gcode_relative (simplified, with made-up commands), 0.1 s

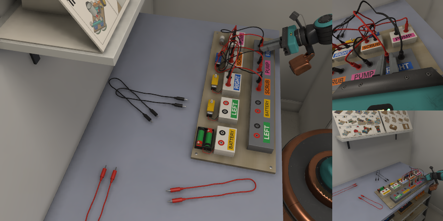R 408 -347 70, 82 -22 -53, -26 -97 0, 10. Camera 797 587 852, -1 -63 -78, -100 1 0

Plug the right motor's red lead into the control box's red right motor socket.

G91 G1 X0.3 Y0.2 Z-2.3 A0.0 B0.0 C0.0 S0.3
